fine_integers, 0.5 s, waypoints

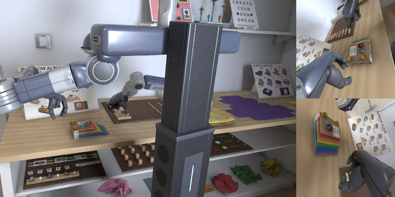R 416 -21 84, 20 -24 -95, 75 66 -1, 22, tips 16 21 106, 17 73 107, 6 44 74, -10 40 66, -22 39 59. L 455 273 107, 0 0 -100, -41 91 -1, 31, tips 15 -23 125, 24 -70 126, 6 -70 125, -10 -41 66, -22 -39 59. Base. Camera -657 515 556, 79 -53 -30, -54 -84 6
41637,-2079,8432,11724,25945,-1957,2207,1633,2122,10626,1653,7286,10747,617,4372,7376,-974,4038,6615,-2157,3937,5921,45496,27267,10716,-6503,30728,-78,3128,1526,-2346,12451,2393,-6968,12574,597,-6981,12529,-977,-4065,6579,-2165,-3915,5899,0,0,0

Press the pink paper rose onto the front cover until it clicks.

done
